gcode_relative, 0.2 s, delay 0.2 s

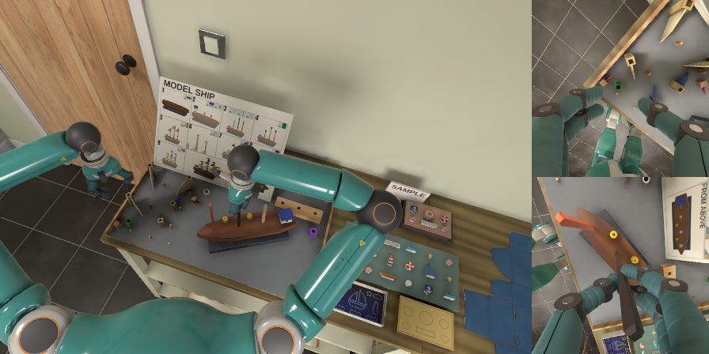R 417 -145 1033, 10 2 -99, 89 -45 8, 0, tips 0 -7 146, 12 9 147, -12 3 144. L 487 220 984, 1 0 -100, 35 -94 0, 40, tips 0 29 146, 12 -28 147, -12 -27 147. Base. Camera -24 -144 1839, 55 -8 -83, -2 -100 8

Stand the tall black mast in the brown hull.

T1 G91 G1 X-1.3 Y0.0 Z-8.4 A0.6 B2.9 C-0.2 S0.0
T1 M100 (thumb) 0.0 -2.3 0.4
T1 M100 (index) 0.0 2.2 0.9
T1 M100 (middle) 0.0 1.2 0.0
T2 G91 G1 X0.0 Y0.0 Z0.0 A0.0 B0.0 C0.0 S40.1
